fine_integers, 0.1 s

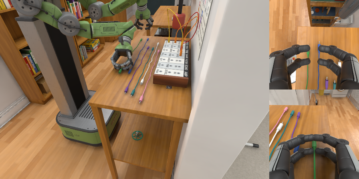R 408 -165 782, 7 -84 -54, -100 -8 0, 0, tips 19 -5 131, 18 4 132, -18 9 130, -18 -9 130. L 426 294 852, -1 42 -91, 100 1 0, 17, tips 18 16 130, 18 -17 130, -18 -16 131, -18 16 130. Base. Camera 687 -801 1183, -25 75 -61, 96 28 -4
40804,-16537,78234,16896,-15546,9261,0,1893,-505,13095,1842,403,13175,-1842,919,13024,-1842,-900,13023,42630,29353,85192,-19752,-19845,-4288,1721,1847,1647,13047,1842,-1674,13040,-1842,-1633,13051,-1842,1636,13031,0,0,0

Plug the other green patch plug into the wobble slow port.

40965,-16342,79218,17333,-15892,8766,0,1866,1434,11470,1842,-2605,10450,-1842,-1776,10800,-1842,1797,10787,42596,29341,85212,-19750,-19842,-4291,1715,1834,1670,13049,1842,-1663,13046,-1842,-1640,13090,-1842,1563,13006,9,-8,-1
